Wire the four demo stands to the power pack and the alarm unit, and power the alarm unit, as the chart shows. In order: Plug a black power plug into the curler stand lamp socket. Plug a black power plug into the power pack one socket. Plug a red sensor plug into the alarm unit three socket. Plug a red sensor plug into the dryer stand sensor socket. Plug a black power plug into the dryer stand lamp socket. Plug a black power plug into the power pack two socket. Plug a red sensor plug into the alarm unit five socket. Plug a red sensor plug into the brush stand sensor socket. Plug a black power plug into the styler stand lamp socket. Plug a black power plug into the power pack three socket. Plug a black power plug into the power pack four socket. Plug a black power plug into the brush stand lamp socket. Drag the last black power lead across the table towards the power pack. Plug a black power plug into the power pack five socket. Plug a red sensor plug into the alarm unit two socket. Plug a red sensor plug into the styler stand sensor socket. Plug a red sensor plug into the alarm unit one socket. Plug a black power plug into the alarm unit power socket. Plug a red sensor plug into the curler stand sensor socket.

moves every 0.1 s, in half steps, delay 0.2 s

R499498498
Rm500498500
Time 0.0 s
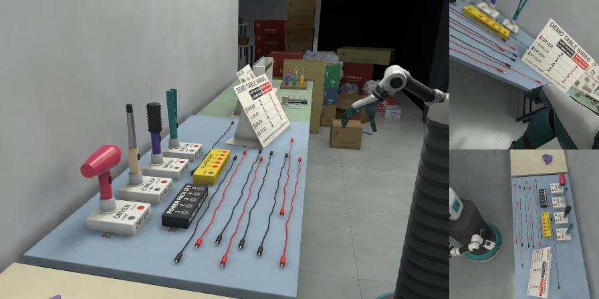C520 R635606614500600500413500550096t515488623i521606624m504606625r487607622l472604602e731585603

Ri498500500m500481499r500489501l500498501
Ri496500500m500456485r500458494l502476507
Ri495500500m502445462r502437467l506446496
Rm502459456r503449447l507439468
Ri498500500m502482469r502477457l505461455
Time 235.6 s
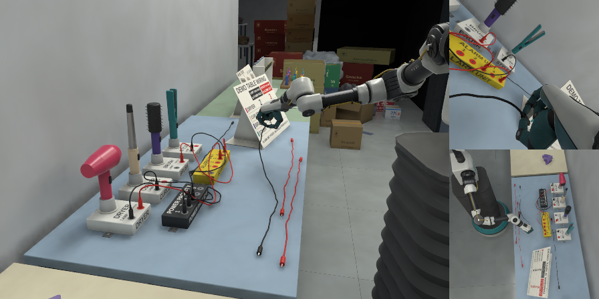C520 R540601602493596529417479551002t517534606i518557608m507545562r490543555l478542551e643556560

R430460425479520526500
R429466423479522526500
R432474424479522526500
R432480421481520527500
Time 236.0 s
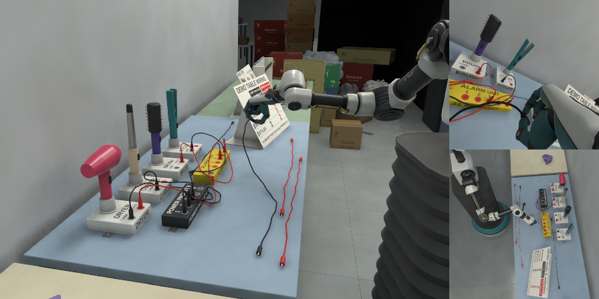C520 R525593587479596516430473567002t517534606i518557608m507545562r490543555l478542551e630570548

R435486421481520527500
R436490418479520526500
R434494417478520527500
R436500416479522526500
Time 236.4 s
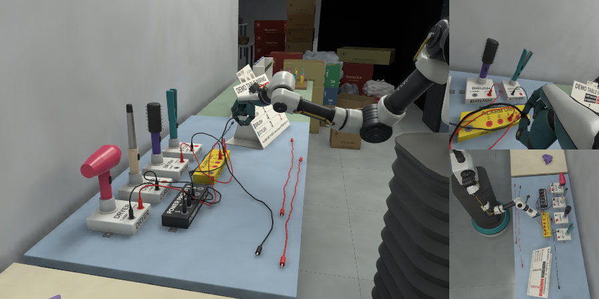C520 R510590570462592506447473580002t517534606i518557608m507545562r490543555l478542551e615581530

R436508413481522527500
R438514412481520527500
R440522410481520527500
R442528411479520526500
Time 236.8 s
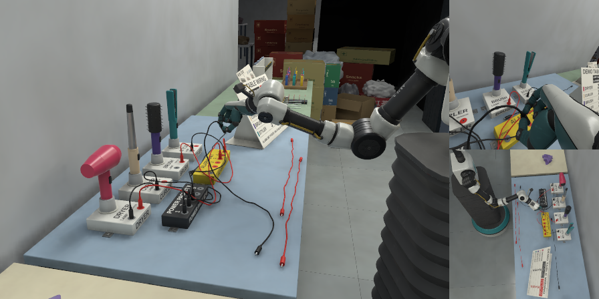C520 R495591552446584500465477591002t517534606i518557608m507545562r490543555l478542551e604585510

R447540410479518526500
R453546418483518523500
R462554426484516522500i501493496
R470556437485514519500
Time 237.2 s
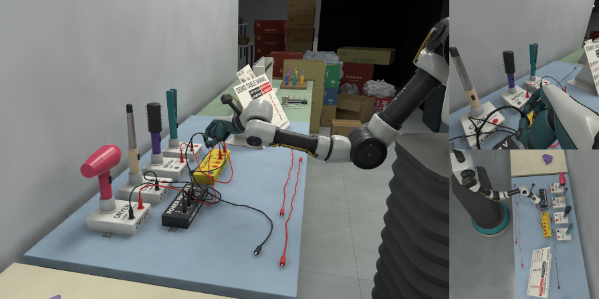C520 R483599534432573497481486597002t517534606i518557608m507545562r490543555l478542551e598585494

R482564446486512518500
R487564457489512516500i501494497
R497566470490510513500
R501562479490508513500
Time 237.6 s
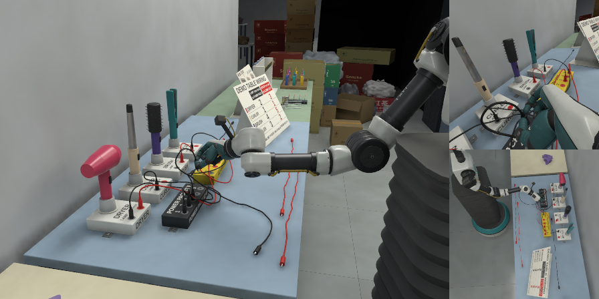C520 R478612523423564498492493599002t517534606i518557608m507545562r490543555l478542551e596584487

R506552488
R505536494497502502500
R503516498498502501500
hold
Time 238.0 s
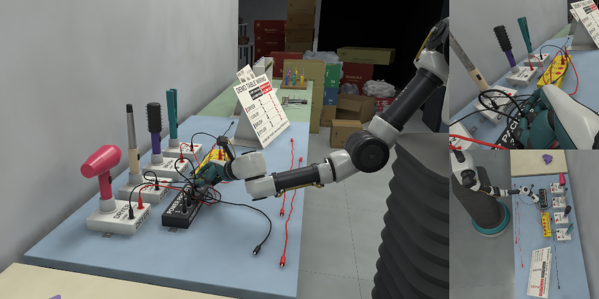C520 R478624520420559498496498600002t518534606i518557608m507545562r490543555l478542551e595583487

hold
R502496499
hold
R501498502
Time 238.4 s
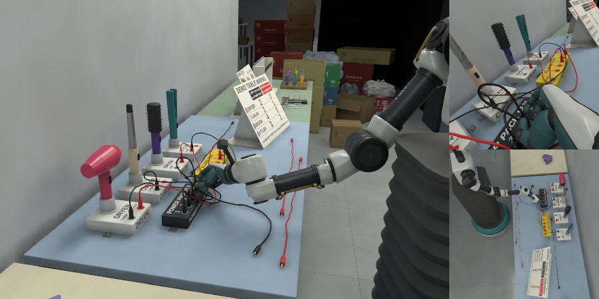C520 R478625520419559499497498600002t518534606i518557608m507545562r490543555l478542551e595583487

R502502506t501507497i502493497
R502506506
R502508503
R502506499
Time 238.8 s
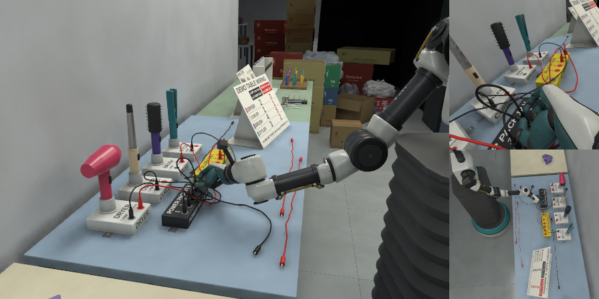C520 R478626521419559499497498600002t518534606i520557608m507545562r490543555l478542551e594583488

R503508498t500509496i500492496
R503508498t500510495i500491495
Rt500512494i501489494
Rt501513493i503488493
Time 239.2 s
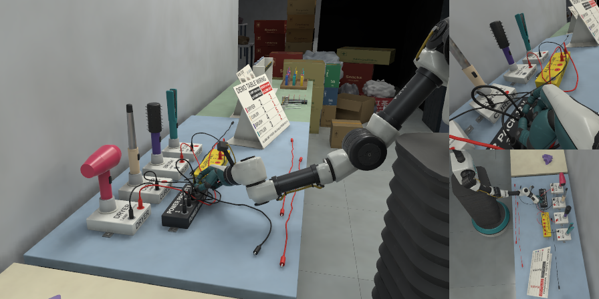C520 R478627521419559499497498600002t518534606i518557608m507545562r490543555l478542551e594583488

R506504498t501515492i503487492
R506504498t501516491i503485490
hold
hold
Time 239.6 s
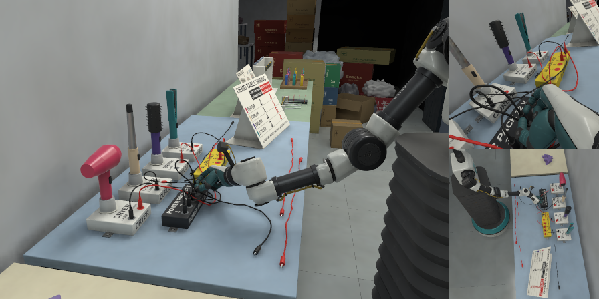C520 R478627521419559499497498600002t519534606i518557608m507545562r490543555l478542551e594583488

hold
R504502495t500518490i502484489
R505504494t501519489i503483488
R507506492500500497500
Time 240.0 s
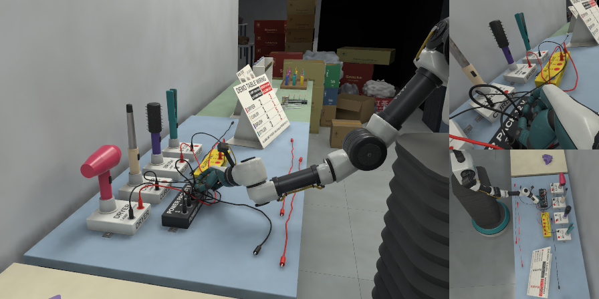C520 R478627521419559499497498600001t519534607i520557608m507545562r490543555l478542551e594583488

R507510492
R507510492
R507514492
hold
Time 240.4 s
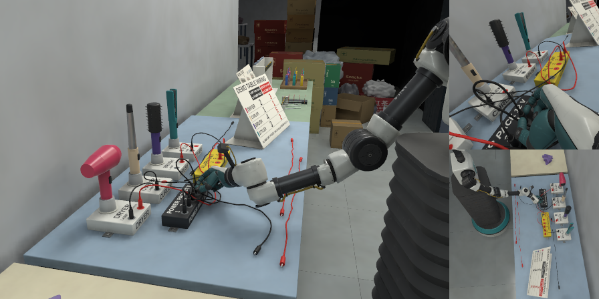C520 R478628520420559499497498600002t519534607i518557608m507545562r490543555l478542551e594583488

hold
hold
hold
R506512495t500522485i504481487
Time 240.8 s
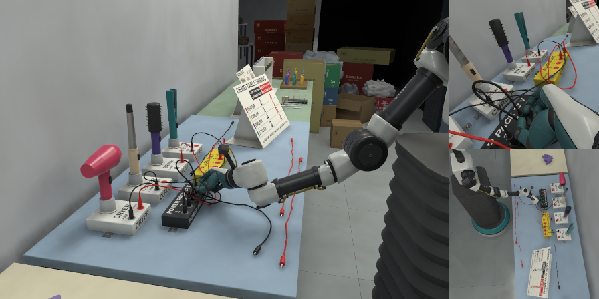C520 R479628520419559499497498600002t520534607i519557607m507545562r490543555l478542551e594583488

R508516494t501525483i505479485
R508520494i505478485
R508524494
R508530494t501525482
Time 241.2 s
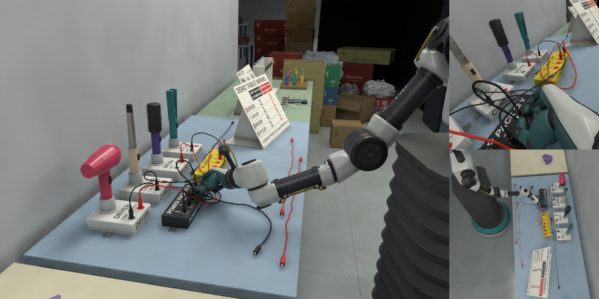C520 R479629520419559499497497600001t520534607i519557607m507545562r490543555l478542551e594583488

R508532494
R508530494
hold
hold
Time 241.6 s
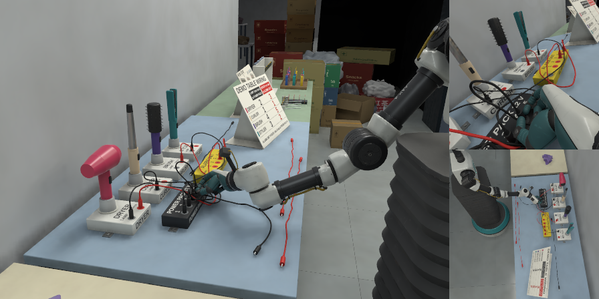C520 R479631520419559499497497600001t522535607i519556607m507545562r490543555l478542551e594583488

hold
hold
hold
R502506496
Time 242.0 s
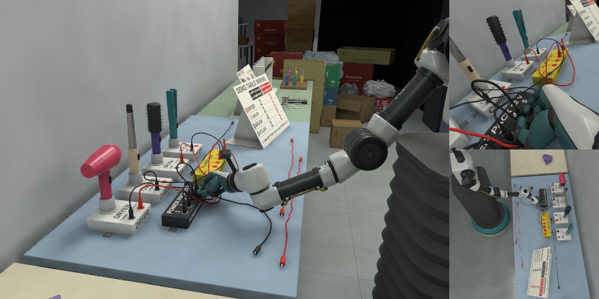C520 R480632520419559499497498600001t521535607i519557607m507545562r490543555l478542551e594583488

R502498496499498496500t500524483
R502496496t499518488i504484489m500500503r500499502l500499501
R502498496t498505495i501497496m500499506r500499504l501499503
R505498496t496496500i499507500m500497509r500498508l501498507
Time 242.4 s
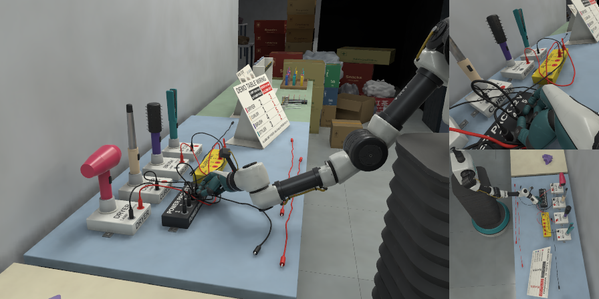C520 R480631520420560498496498600000t521535607i519556608m507545563r490542556l478542551e595583488

R508496497t497493501i499509500m500499505r500499505l501499505
R513488498t497492502i499509501m500500503
R519480498t498494500i500503500m500500502r500500502l500500502
R523470500500502497500t498496499m500501504
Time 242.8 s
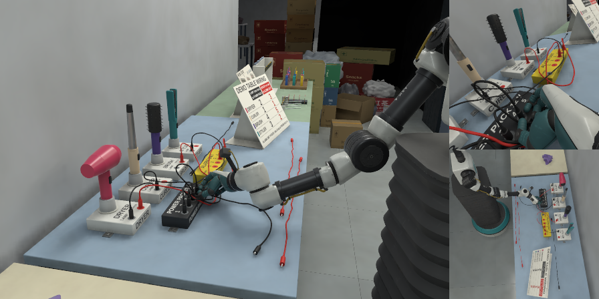C520 R480631520420561498496498600007t518531607i518563608m507543570r490541562l479540557e596584488

R524462499500500493500t500500499i500499500r500500502l500500502
R524456499500500487500t501502500r500500502
R526454501502500483500
R526446501503500480500l500499501
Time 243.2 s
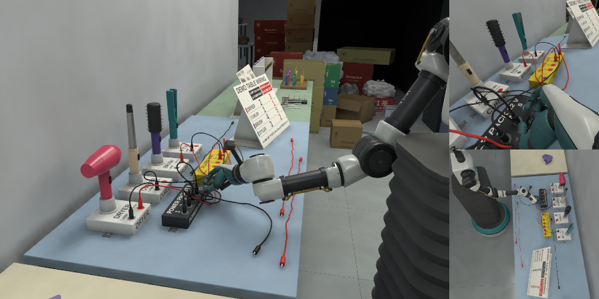C520 R485626520423563498496499600012t517528606i518565608m507544574r490541565l478540559e601587486

R528438501500500477500t500498500i500503500
R531428501499500473500
R536418505501498469500
R547416509501498469500
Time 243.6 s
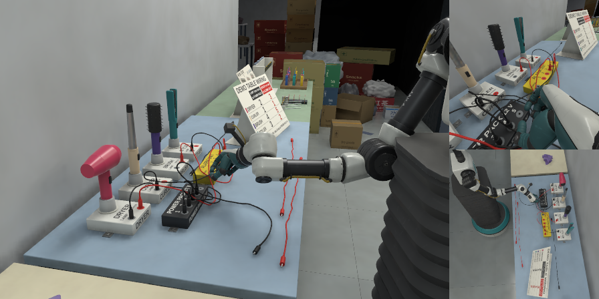C520 R492613521435576498496499600013t517528607i518567608m507544574r490540566l478539560e603588483

R556428515500498470500t500499500
R556476518500498480500
R549524518
R532532513
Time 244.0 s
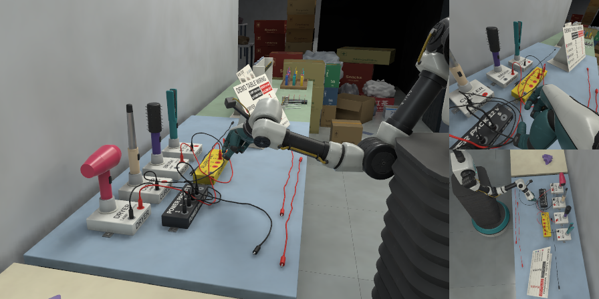C520 R503601523451587497493500600014t517526606i518568608m507544574r490540566l478539560e602588483

R514510505
hold
hold
hold
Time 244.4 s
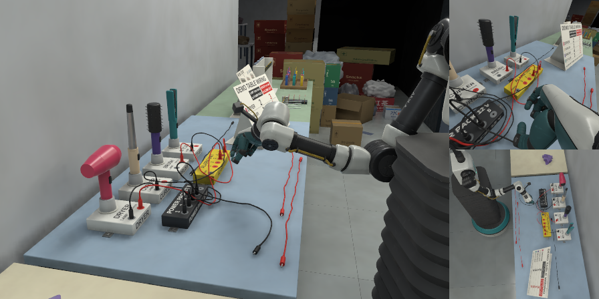C520 R507606525451587497494500600015t517526607i518568608m507544574r490541566l478539560e607590485

hold
B499499502
B497496508
B493492518
B489487528
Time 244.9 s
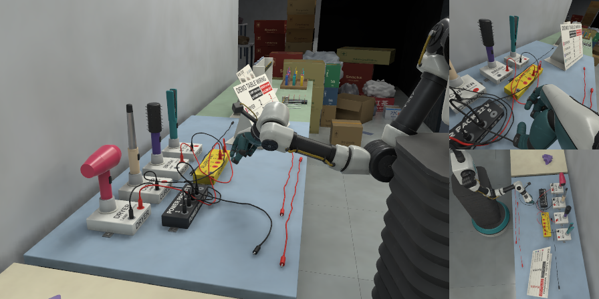C520 R507606525451587497493500600015t517526607i518568608m507544574r490540566l478539560e607590485

B486482537
B483478545
B480475552
B477471560
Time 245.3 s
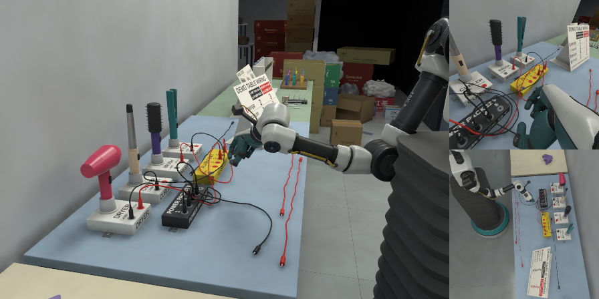C520 R505606519452587493486500599015t517526607i518568608m507544574r490541566l478539560e608590487

B475467567
B473465572
B472463577
B471461581
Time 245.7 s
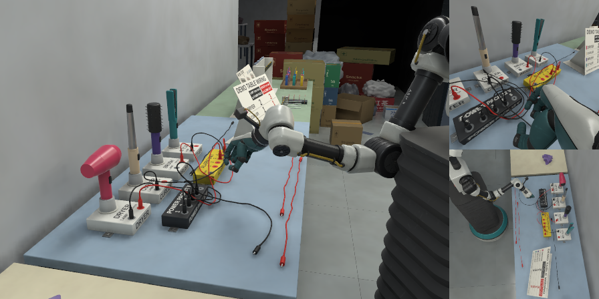C520 R504606507454587485469500595015t517526607i518568608m507544574r490540566l478539560e610590493

B470460581
B470460581
B470460582
B471460581
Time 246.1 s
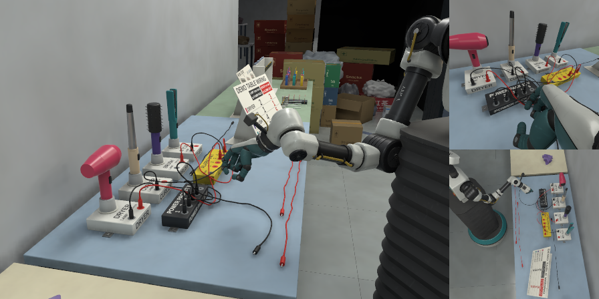C520 R505606489458587475448500585015t517526607i518568608m507544574r490540566l478539560e612590500

B471461579
B473464574
B474466570
B476469564
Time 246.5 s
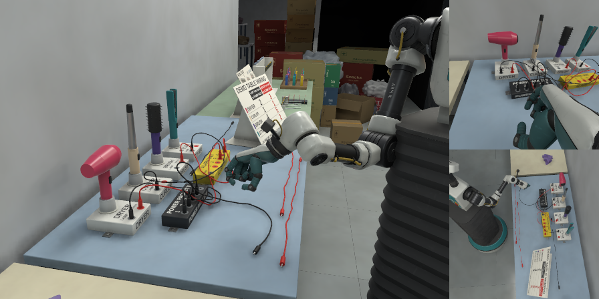C520 R511606471467587464427500568015t517526607i518568608m507544574r490541566l478539560e611590510

B478472558
B482476550
B484479543
B487484533
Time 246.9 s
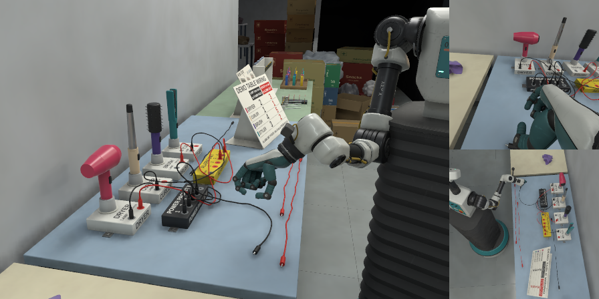C520 R518606460473587459416500555015t517526607i518568608m507544574r490540566l478539560e610590515

B490489524
B494494515
hold
hold
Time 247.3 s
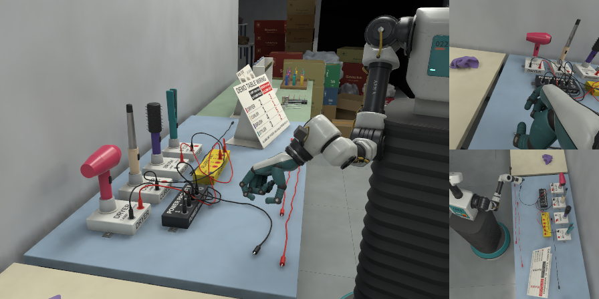C520 R523606454478587456411500545015t517526607i518568608m507544574r490541566l478539560e609590518

hold
hold
hold
hold
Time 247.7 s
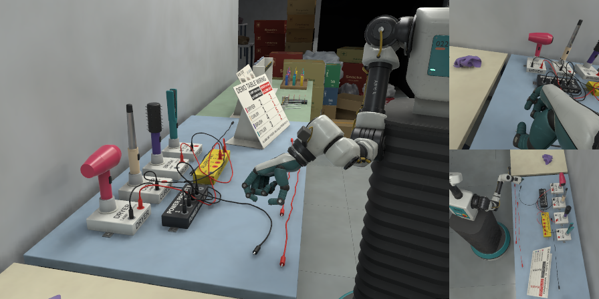C520 R524606453478587456411500545015t517526607i518568608m507544574r490541566l478539560e609590518

hold
hold
R503498500
R501508512
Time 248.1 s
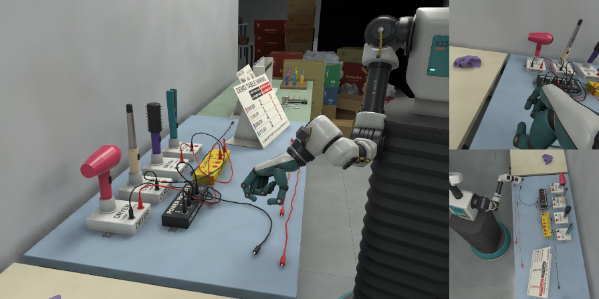C520 R523606453478587456411500545015t517526607i518568608m507544574r490540566l478539560e608590519

R500526523
R500554520
R500578513
R501592504
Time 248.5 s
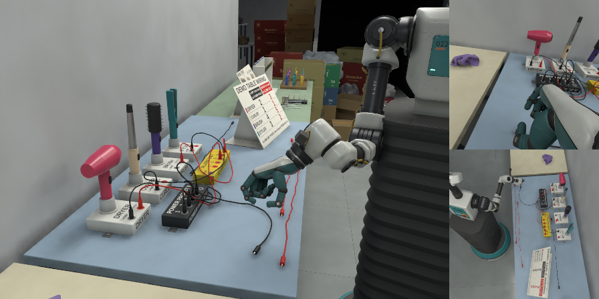C520 R523612456478587456411500545015t517526607i518568608m507544574r490540566l478539560e609591523

R501592502
R501580502
R502562503
R504546502
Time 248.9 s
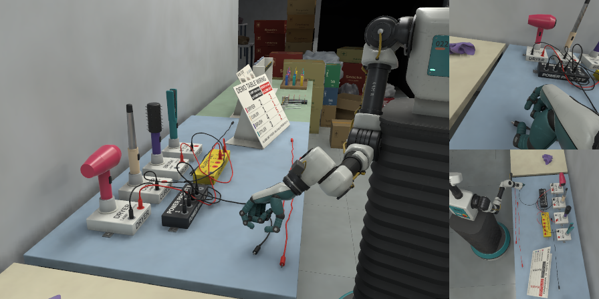C520 R522631457478587457411500545015t517526607i518568608m507544574r490541566l478539560e609593526

R503530500
R503514500
hold
hold
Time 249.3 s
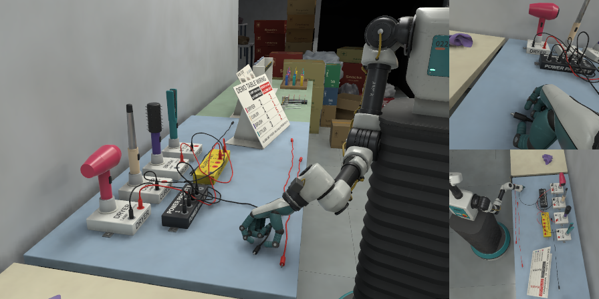C520 R523638457478587456411500545015t517526607i518568608m507544574r490541566l478539560e609593527

hold
R498504501t500502499i500499499
R495512504502502499500t500504499i500496499m500500498r500500499l501501498
R497512502t500501500i500499500m499500500r499500500l501500500
R501508502500502500500t500501500i500499500m500500499
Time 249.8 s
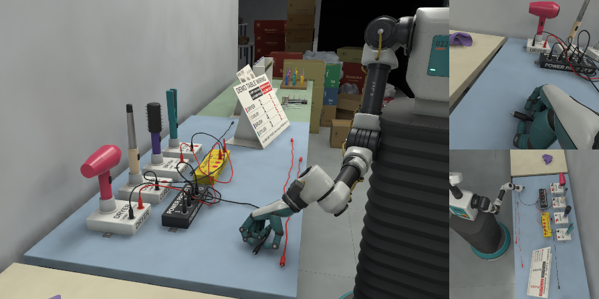C520 R522640457478588457411500545012t517528606i518567607m507544574r490540566l479539559e609593526

R503504500
Rt500497500i500502500m500500501
R500498500t499496500i499503500r501500500
R498498501i499503501
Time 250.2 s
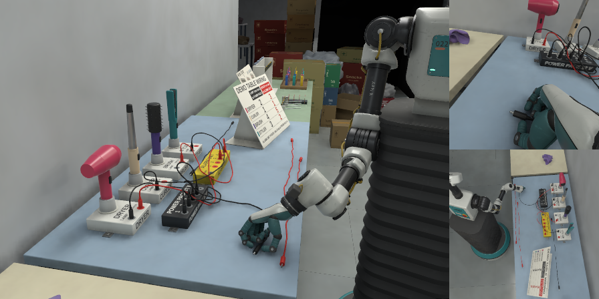C520 R522642457478588457411500546012t517528606i518566607m506544573r489540566l479539560e608592526

R497498502t499497501
R498496504
R500492503t500498501i500502500
R500488500t500499500i500499500
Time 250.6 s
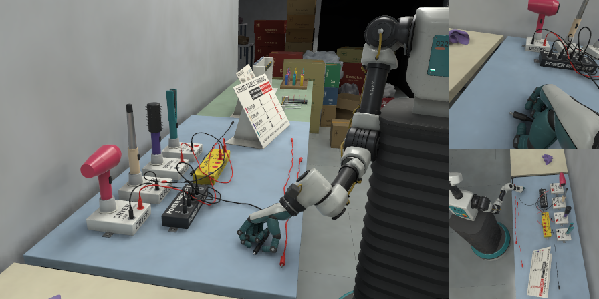C520 R521642458478588457411500546017t517524606i517569608m506544575r491540566l479539560e608592526

R503488498t501503499i501496499m500500499l500500499
R508492497t501506498i501494498m500500497r500500497l500500497
R508498497t500505500i500497500m500499500r499500500l500501500
R506502498t499500500m500500501l500500501
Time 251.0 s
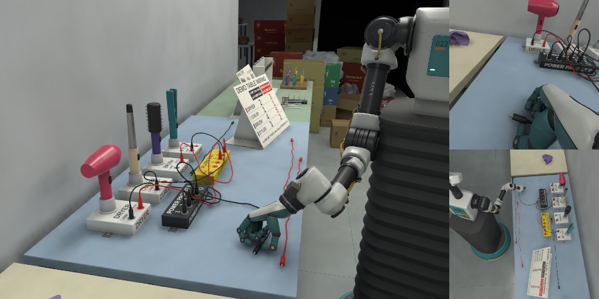C520 R521640458478588457411500546014t517526606i518566607m506544573r491540565l479539559e608592526

R504504499t500501500i500498500m500500499r499500500l500501500
R503506500t500498500i500499500m500501501r500500501l500500501
R503504500t501502500i501497499m500500499r500500499l500500499
Rt500501500i500501501m500500502r500500501l500500501
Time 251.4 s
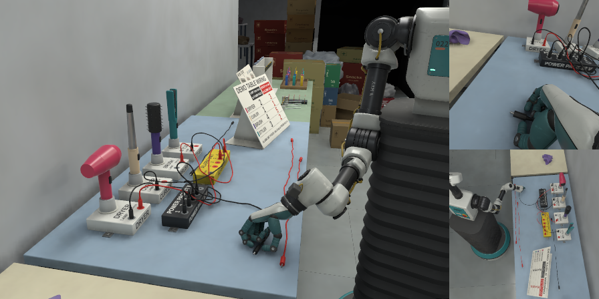C520 R522641457478588457411500546011t517528606i518564607m506543573r490540565l479539559e608592526

R503500500t500504501i500496501m500500501
Rt500504501i500496501
Ri500495500
Rt500503500i501495500
Rt500503500i501495500
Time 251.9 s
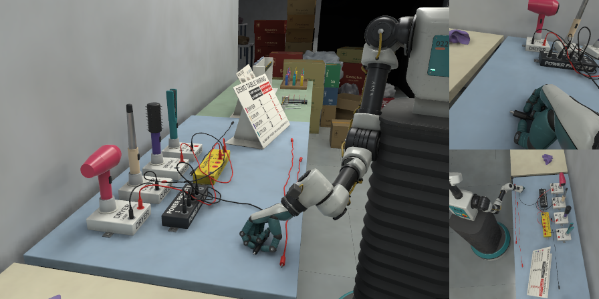C520 R522642457478587457411500546006t518531606i518560608m506543574r490540566l478539560e608592526

Ri500495500
Rt500500499i500499499
Rt500503498i501497498m500500498r500500498l501500498
Rt500506496i501495496m500500497r500500497
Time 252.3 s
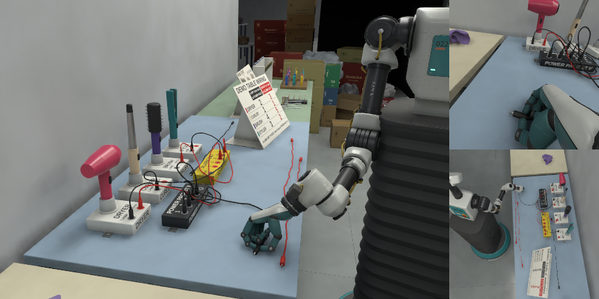C520 R522642457478587457411500546002t518533607i518556608m506543574r490540566l478539560e608592526

Rt500506497m500500497l501500497
Rt500506497i501493497m500500497r500500497
Rt500506498m500500497r500500497l501500498
Rm500500497l501501498
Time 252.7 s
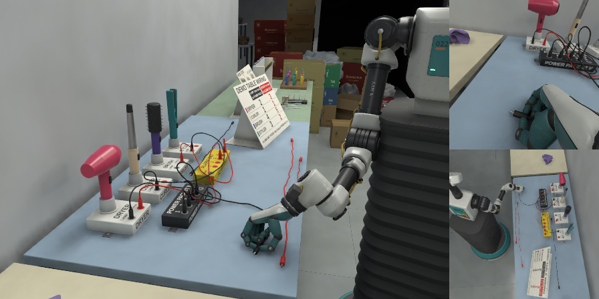C520 R522642457478588457411500546001t518534605i519556607m506544572r490540563l479540557e608592526

Rm500500497r500500497l500500498
hold
Rm500500497r500501497l500500498
R501492502t501510495i502490495m500500497l500501498
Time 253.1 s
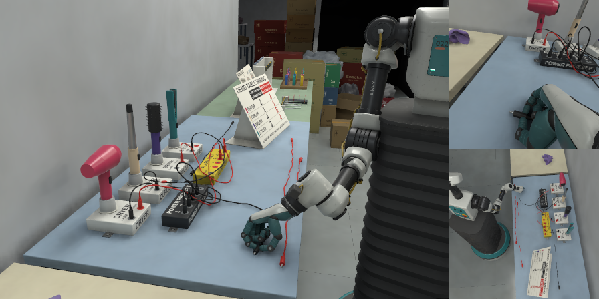C520 R522642457478588457411500546000t518534606i519556607m506544567r490540560l479540554e608592526

R500480500t501514492i502487492
R496464501503498500500t501513494i501488493m500501498r500501498l500501498
R494448502504498499500t501509496i500491495m500501498
R489432508510496500500t501507496i499492496r500501499l500501499
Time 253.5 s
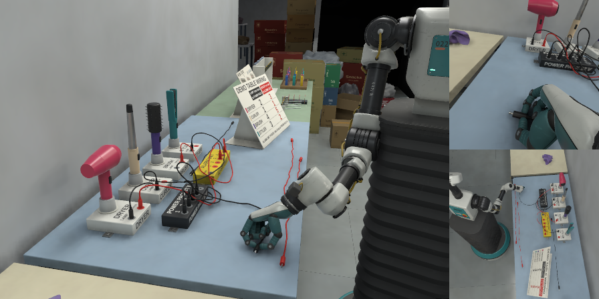C520 R522639458478588458411500546001t518534606i521556608m506544564r490541557l478541552e608592526

R482414516516492501500r500502499
R474404525520490503500
R467402533522488503500t502508496
R461406542526488501500t501507497i501493497
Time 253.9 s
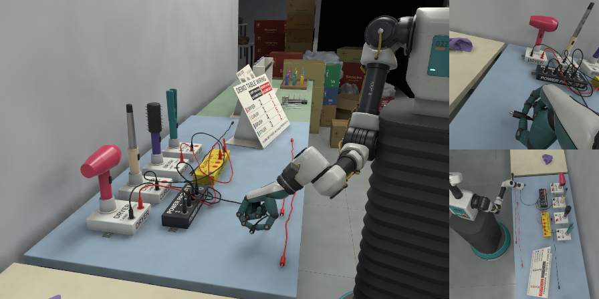C520 R518623461480592465409495541001t518534606i519556608m506545563r490543556l478542551e605592526

R459410549528488501500
R457414555528488501500t501508496i501492496
R456424558528488501500t501510495i501491494
R454428562530486503500t501507497i501493496
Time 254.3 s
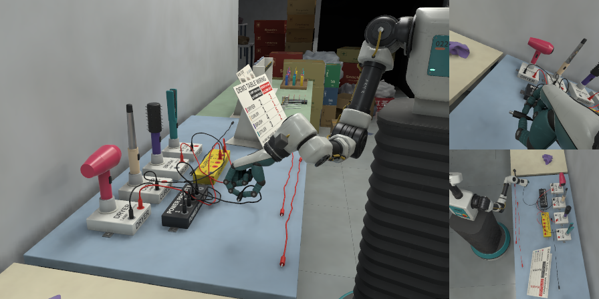C520 R509605472481597482406488531001t518534606i519556608m506545563r490543556l478542551e594589528

R452432569530486503500
R451438575530486503500
R450444576531486501500
R451452577532486503500
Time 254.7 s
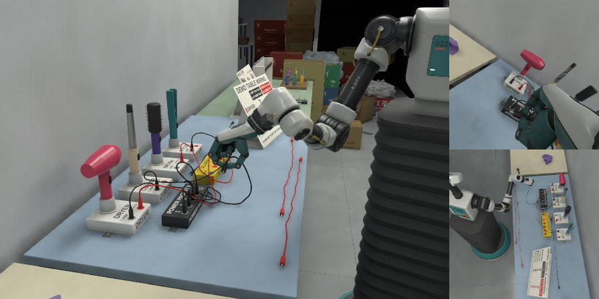C520 R498591487481598500403481518001t518534606i519555608m506545563r490543556l478542551e581584535

R450456580532486503500
R450464586532484503500t501509495i501492495
R448468587532484503500t501508496i501493496
R451476587532484503500
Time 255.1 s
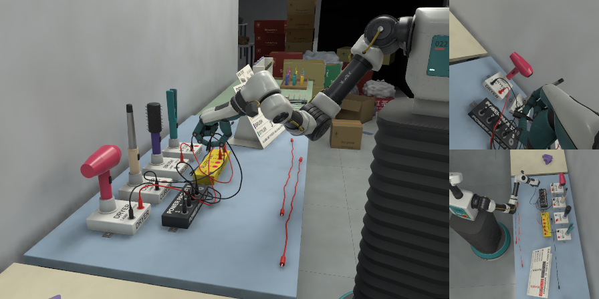C520 R489584502479596518403478505001t518534606i519555608m506545563r490543556l478542551e572580544

R452484589532486503500t501510495i502491495
R452490589532486503500t501511494i502490494
R452496589531486501500t501510495i502491495
R453504591531486501500t501508496i501492496
